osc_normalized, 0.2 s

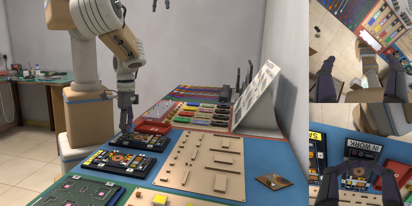R 78 -298 834, 0 0 -100, 56 83 0, 0, tips 0 -7 130, 0 5 130. L 396 99 1287, 0 0 -100, 0 -100 0, 126, tips 0 75 146, 0 -74 147. Base. Camera -168 -1044 1145, 41 88 -26, 91 -42 0

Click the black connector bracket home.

[0.008, 0.011, -0.043, 0.005, 0.005, -0.178, 1.00, 0.000, 0.000, 0.000, 0.000, 0.000, 0.000, 0.000, 0.000, 0.000, 0.000, 0.000, 0.000, -1.00, 0.000, 0.000, 0.000, 0.000, 0.000, 0.000, 0.000, 0.000, 0.000]
